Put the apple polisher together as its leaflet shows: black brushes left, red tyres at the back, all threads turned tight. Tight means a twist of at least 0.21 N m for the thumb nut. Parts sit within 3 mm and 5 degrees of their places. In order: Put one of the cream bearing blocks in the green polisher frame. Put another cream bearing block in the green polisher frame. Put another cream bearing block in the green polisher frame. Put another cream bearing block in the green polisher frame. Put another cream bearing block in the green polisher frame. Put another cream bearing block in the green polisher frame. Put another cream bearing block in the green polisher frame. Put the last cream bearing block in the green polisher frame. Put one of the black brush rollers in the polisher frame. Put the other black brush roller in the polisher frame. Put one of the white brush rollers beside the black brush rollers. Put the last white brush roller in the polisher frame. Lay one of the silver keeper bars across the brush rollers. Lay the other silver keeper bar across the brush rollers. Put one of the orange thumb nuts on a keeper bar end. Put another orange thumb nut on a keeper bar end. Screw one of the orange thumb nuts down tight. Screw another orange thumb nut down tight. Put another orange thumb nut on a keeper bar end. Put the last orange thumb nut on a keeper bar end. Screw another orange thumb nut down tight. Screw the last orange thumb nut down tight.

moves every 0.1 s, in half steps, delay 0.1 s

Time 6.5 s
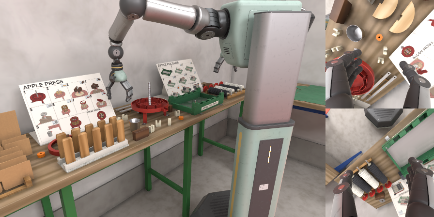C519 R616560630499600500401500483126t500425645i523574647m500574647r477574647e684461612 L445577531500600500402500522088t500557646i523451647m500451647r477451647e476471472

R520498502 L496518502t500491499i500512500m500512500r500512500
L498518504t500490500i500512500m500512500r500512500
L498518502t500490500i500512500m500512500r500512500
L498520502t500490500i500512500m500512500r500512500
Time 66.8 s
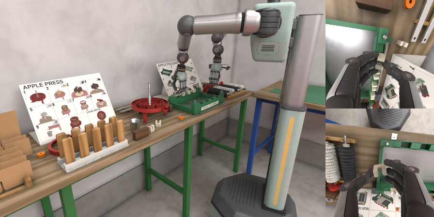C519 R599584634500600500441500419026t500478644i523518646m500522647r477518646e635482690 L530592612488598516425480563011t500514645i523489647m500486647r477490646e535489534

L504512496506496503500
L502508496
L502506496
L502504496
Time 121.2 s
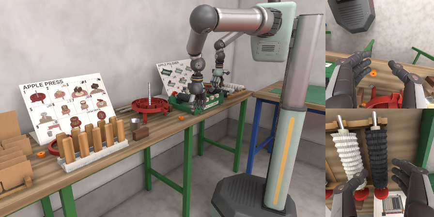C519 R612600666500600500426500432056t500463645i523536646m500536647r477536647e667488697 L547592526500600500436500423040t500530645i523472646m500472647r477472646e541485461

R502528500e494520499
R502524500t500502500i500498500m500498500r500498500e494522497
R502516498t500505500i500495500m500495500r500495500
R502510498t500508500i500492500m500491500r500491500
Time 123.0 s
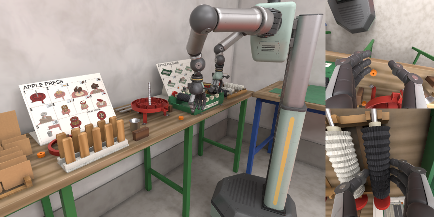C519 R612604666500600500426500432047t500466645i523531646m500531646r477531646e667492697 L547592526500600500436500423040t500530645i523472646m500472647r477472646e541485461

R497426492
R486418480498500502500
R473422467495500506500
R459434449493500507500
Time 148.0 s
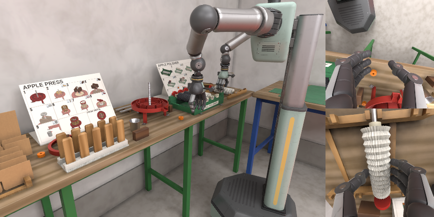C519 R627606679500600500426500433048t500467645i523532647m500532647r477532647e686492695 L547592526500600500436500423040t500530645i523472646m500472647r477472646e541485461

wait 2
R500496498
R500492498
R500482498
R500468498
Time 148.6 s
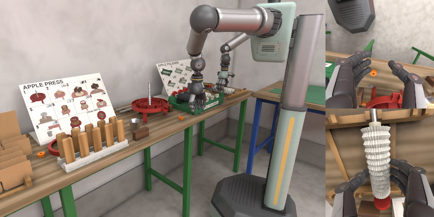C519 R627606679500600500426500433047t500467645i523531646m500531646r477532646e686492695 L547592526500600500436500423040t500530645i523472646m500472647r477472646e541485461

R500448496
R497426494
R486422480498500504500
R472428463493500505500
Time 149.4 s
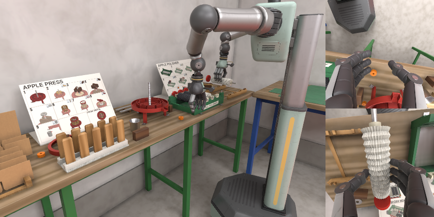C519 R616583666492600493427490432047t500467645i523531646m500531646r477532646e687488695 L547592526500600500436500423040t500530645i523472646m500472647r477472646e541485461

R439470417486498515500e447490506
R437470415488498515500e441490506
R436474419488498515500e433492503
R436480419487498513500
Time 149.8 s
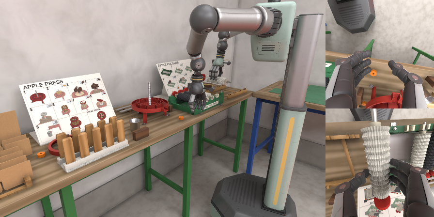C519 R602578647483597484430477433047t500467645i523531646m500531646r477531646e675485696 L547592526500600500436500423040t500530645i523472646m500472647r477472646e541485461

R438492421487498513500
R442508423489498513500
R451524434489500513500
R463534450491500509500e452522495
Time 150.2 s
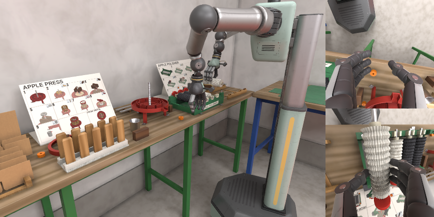C519 R587579629474593474434463435047t500467645i523531646m500531646r477531646e657488696 L547592525500600500436500423040t500530645i523472646m500472647r477472646e541485461

R477532469495500508500
R490522485
R499510494498500502500
hold
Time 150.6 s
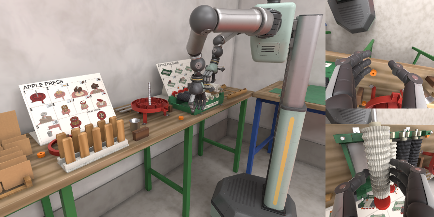C519 R583584624471592472435460436047t500466645i523531646m500531646r477531646e652491695 L547592525500600500436500423040t500530645i523472646m500472647r477472646e541485461

hold
hold
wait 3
R504498500
hold
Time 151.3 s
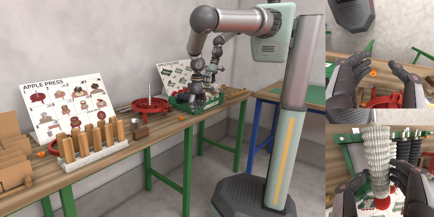C519 R583584624471591472435460436047t500466645i523531646m500531646r477531646e652491695 L547592525500600500436500423040t500530645i523472646m500472647r477472646e541485461

hold
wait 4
R497498506
R491500513
R482504520
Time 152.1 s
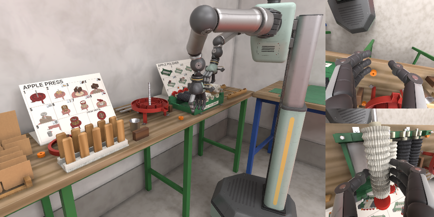C519 R582585626471591472435460436047t500466645i523531646m500531646r477531646e653491695 L547592525500600500436500423040t500530645i523472646m500472647r477472646e541485461

R479510524502500500500
R484520520
R491528511
R498532504
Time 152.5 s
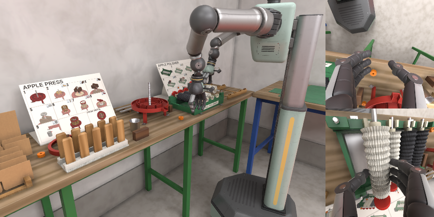C519 R579588630471592472435460436047t500466645i523531646m500531646r477531646e652492695 L547592526500600500436500423040t500530645i523472646m500472647r477472646e541485461

R502530502
R504526500
R502522498
R502516498
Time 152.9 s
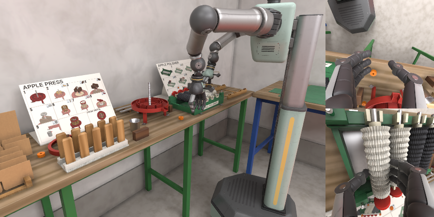C519 R578595630471592472435460436047t500466645i523531646m500531646r477531646e650496694 L547592526500600500436500423040t500530645i523472646m500472647r477472646e541485461

R502510500e492500497
hold
hold
hold
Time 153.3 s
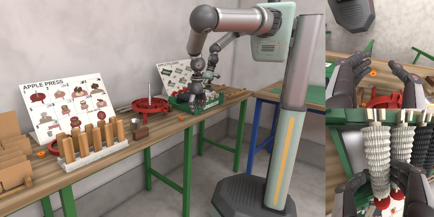C519 R578597630471592472435460436047t500467645i523531646m500531646r477531646e649497694 L547592525500600500436500423040t500530645i523472646m500472647r477472646e541485461

hold
R502500498t500509498i500495499m500496499r500496499
R502498498t500500501i500499500m500499500r500499500
Rt500499500i500501500m500501500r500501500
hold
R502496500t500500499i500501500m500501500r500501500
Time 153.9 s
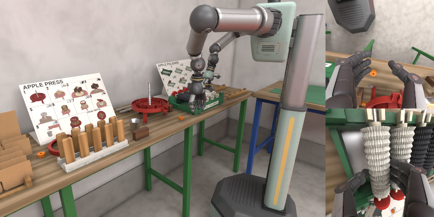C519 R578597630471592472435460436050t500464645i523532646m500532646r477532646e650497694 L547592525500600500436500423040t500530645i523472646m500472647r477472646e541485461

R502494500t500499500i500501500m500501500r500501500
R502486498t500497500i500503500m500503500r500503500
R502474498
R500452502500502500500t500498500
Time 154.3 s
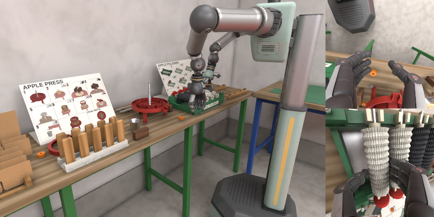C519 R578594630471592472435460436054t500463645i523535646m500535646r477535646e650496694 L547592526500600500436500423040t500530645i523472646m500472647r477472646e541485461

R499432506500504500500
R494424517502512496500i500501500m500501500r500501500
R488426533507524491500
R480440556509538487500e476454495 Le500500502
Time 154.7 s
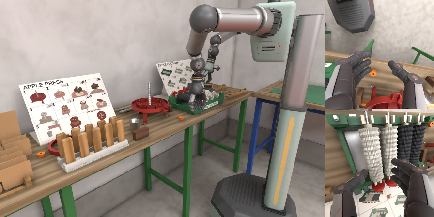C519 R577581633471592476430462440056t500462645i523536646m500536646r477536646e652490695 L547592525500600500436500423040t500530645i523472646m500472647r477472646e541485461

R472456573512548483500
R467464585510558479500
R466468589509560475500
R464468593507562475500
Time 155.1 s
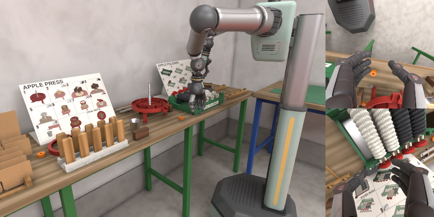C519 R571572649478597492408477468056t500462645i523536646m500536646r477536646e647482694 L547592525500600500436500423040t500530645i523472646m500472647r477472646e541485461

R464468591505562474500e442464478
R469472581502554478500e443450472
R474474572500546482500e449448470
R482482550500532486500e458466475
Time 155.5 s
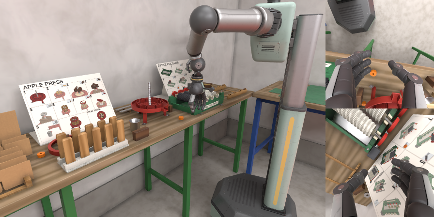C519 R563566668494600500401494510056t500462645i523536646m500536646r477536646e636474689 L547592526500600500436500423040t500530645i523472646m500472647r477472646e541485461

R491488531499520492500e470484483
R498494514500510496500e483492490
hold
hold
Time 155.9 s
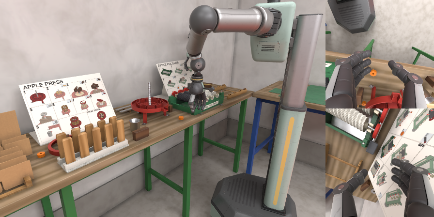C519 R561564674500600500403500524056t500462645i523536646m500536646r477536646e630469686 L547592525500600500436500423040t500530645i523472646m500472647r477472646e541485461

hold
hold
hold
B501503500
R502498500 B503510500
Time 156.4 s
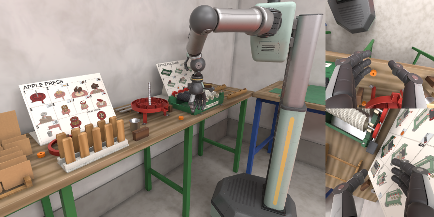C519 R561564674500600500403500523056t500462645i523536646m500536646r477536646e630469686 L547592525500600500436500423040t500530645i523472646m500472647r477472646e541485461

R500498498 B506517500
B509524500
B511531500
B513537500
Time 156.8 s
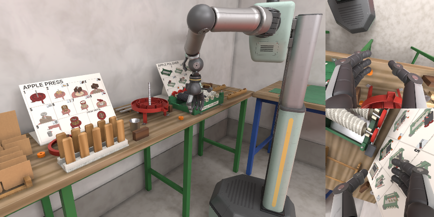C519 R557564670500600500403500523056t500462645i523536646m500536646r477536646e625469681 L542592521499600500436500423040t500530645i523472646m500472647r477472646e536485456

B515543501
B517548501
B519553500
B520557500
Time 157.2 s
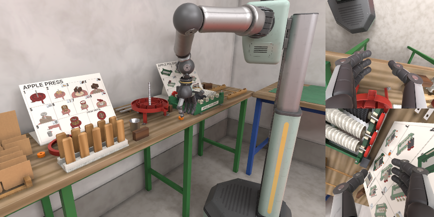C519 R543564656500600500403500523056t500462645i523536646m500536646r477536646e611469667 L529592507500600500437500423040t500530645i523472646m500472647r477472646e522485443

B521560501
B522562501
B523565500
B524568500
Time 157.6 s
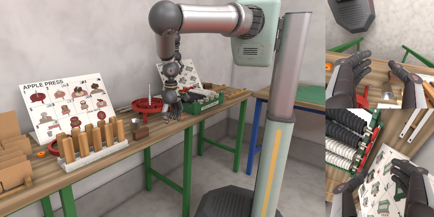C519 R523564636500600500403500523056t500462645i523536646m500536646r477536646e592469648 L509592488500600500437500423040t500530645i523472646m500472647r477472646e503485424

B524569500
B524568501
B524568501
B524566501
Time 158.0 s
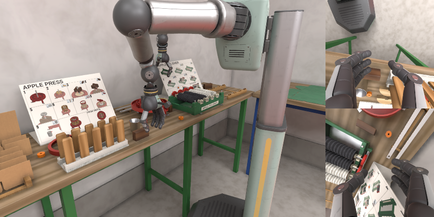C519 R500564614500600500403500523056t500462645i523536646m500536646r477536646e569469626 L487592466500600500437500423040t500530645i523472646m500472647r477472646e481485401

B523566500
B522562500
B520558500
B519555501
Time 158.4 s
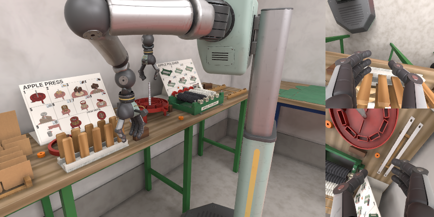C519 R479564593500600500403500523056t500462645i523536646m500536646r477536646e548469605 L465592445500600500437500423040t500530645i523472646m500472647r477472646e460485380

B518550501
B516544500
B514539500
B511533500
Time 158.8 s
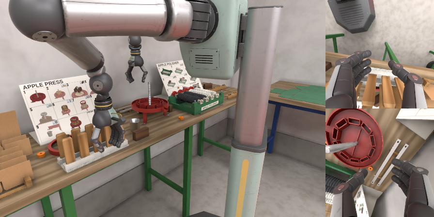C519 R462564576500600500403500523056t500462645i523536646m500536646r477536646e531468589 L449592428500600500437500422040t500530645i523472646m500472647r477472646e443485364

B509526500
B507519500
B505513500
hold
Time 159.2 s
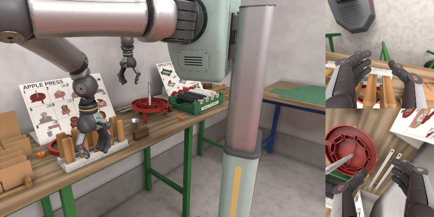C519 R453564568500600500403500523056t500462645i523536646m500536646r477536646e523469580 L440592419500600500437500422040t500530645i523472646m500472647r477472646e434485355

hold
hold
hold
hold
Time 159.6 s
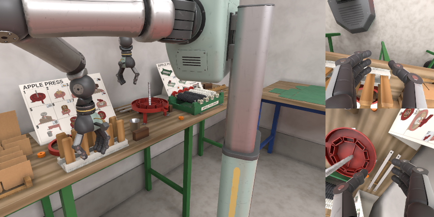C519 R452564567500600500403500523056t500462645i523536646m500536646r477536646e521469579 L439592418500600500437500422040t500530645i523472646m500472647r477472646e433485354

hold
hold
hold
hold
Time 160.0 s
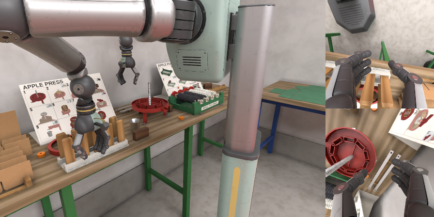C519 R452564567500600500403500523056t500462645i523536646m500536646r477536646e521469579 L439592418500600500437500422040t500530645i523472646m500472647r477472646e433485354

Ri500501500r500501500
Rt500496501i500508501m500504501r500508501
Rt500489503i500522501m500515503r500522501
Rt500473503i500544496m500526502r500544496
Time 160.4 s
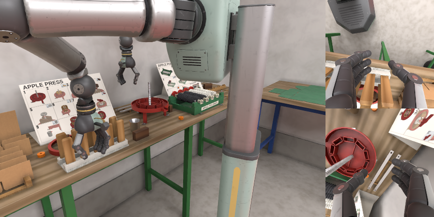C519 R452564567500600500403500523058t500461645i523538647m500537647r477538647e521469579 L439592418500600500437500422040t500530645i523472646m500472647r477472646e433485354

Rt500470500i500553486m500528500r500553486
Rt500474497i500537486m500524497r500537486
Ri500518489r500518489
Ri500511491r500511491
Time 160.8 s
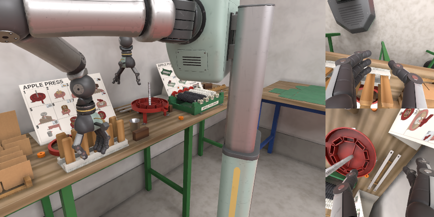C519 R452564567500600500403500523117t500433647i523591638m500567648r477591638e521469579 L439592418500600500437500422040t500530645i523472646m500472647r477472646e433485354

hold
Rt500499499m500499500
R500504502500502500500t500504500m500495500 L494494503500506500500
R499510508500506500500t500507500m500492500 L485488508500514500500
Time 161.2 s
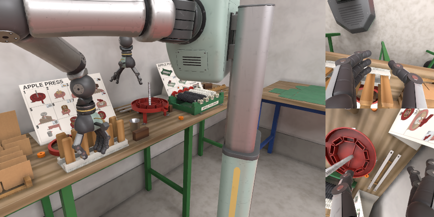C519 R452564567500600500403500523126t500426645i523602630m500573647r477602630e521469579 L439592418500600500436500423040t500530645i523472646m500472647r477472646e433485354

R497518514500512500500t500510500m500491500 L468478517500528500500
R492526521500518500500t500510500m500490500 L449468527500544500500
R489534527500522500500t500509500m500490500 L432458535500560500500
R489540531500526502500t500507500m500489500 L421454538500568500500e484466538
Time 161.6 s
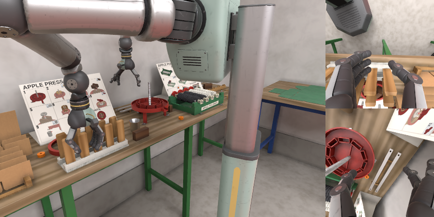C519 R451568570501600500405501531109t500436645i523602629m500562647r477602629e519471579 L432588422500600500422500437040t500530645i523472646m500472647r477472646e432482356

R486548535500530502500t500506499m500489499 L413456543500574500500e481464550
R486550537500532500500t500506499m500490499 L413466543500574500500e482468556
R486554537502532500500t500506499m500496500 L411478545500578500500
R484554535502530502500t500507500m500497501 L407488544500580500500
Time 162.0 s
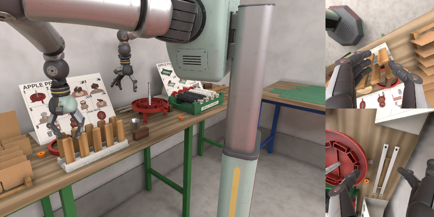C519 R447578577501600499414501551087t500444645i523602629m500549646r477602629e516478578 L414579431500600500401500485040t500530645i523472646m500472647r477472646e428475366

R487552531500526502500t500498500m500495500 L405498544500582500500
R491550525500522500500t500503501i500498502m500487500r500497503e470536483 L407508542500582502500
R494544517502516500500t500501500i500501500m500500499r500501500e474528483 L411518543502578502500e483514585
R497538514502512502500t500505500m500504500 L417534539502574502500e486532589
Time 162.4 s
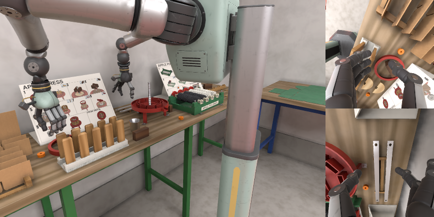C519 R444590584501600499426501567078t500447645i523602630m500542647r477602630e511487575 L393579440501600500410501544040t500530645i523472646m500472647r477472646e424473382

R499528506t500505499m500506500 L430554535500564502500e489550585
R500518502 L441564528500554502500e495566582
R502508500t500502500 L456572519500540502500e500568572
R504504496500500500500 L473572511500526502500e506570555
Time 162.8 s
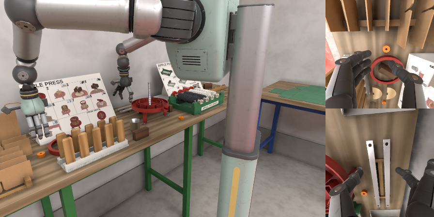C519 R443597587500600500429500571076t500452645i523603629m500546646r477601630e509490574 L377589448501600500440501580040t500530645i523472646m500472647r477472646e422482399

Rr500502498 L489554505502514502500e503556532
L500538498
R502496498 L502516496
L502504496
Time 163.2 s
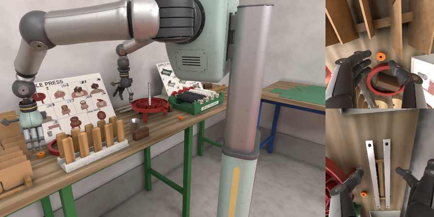C519 R443597586500600500429500571076t500452645i523603629m500546646r477601631e509491574 L373602450500600500451500587040t500530645i523472646m500472647r477472646e422493406

L502500498
hold
hold
hold
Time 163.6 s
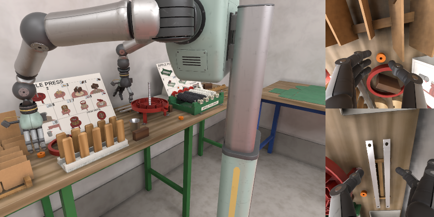C519 R443597587500600500429500571076t500452645i523603629m500546646r477601631e509491574 L373603450500600500451500587040t500530645i523472646m500472647r477472646e422493406

hold
hold
R502498496 L504498496
L505498494
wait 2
